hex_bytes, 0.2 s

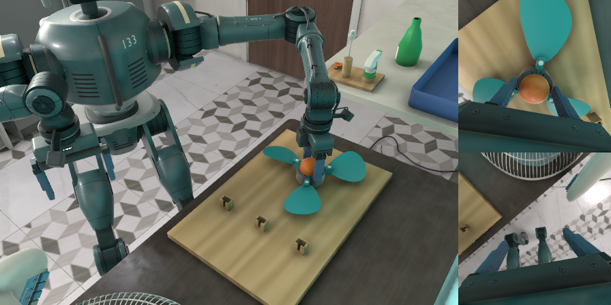R -321 558 589, 0 100 0, -91 0 -43, 110. L 186 703 780, 0 100 -1, 16 -1 -99, 72. Base. Camera 779, -3 64 77, 100 4 0

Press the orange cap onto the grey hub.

8008008008008008000008018017C080080080058C800800800
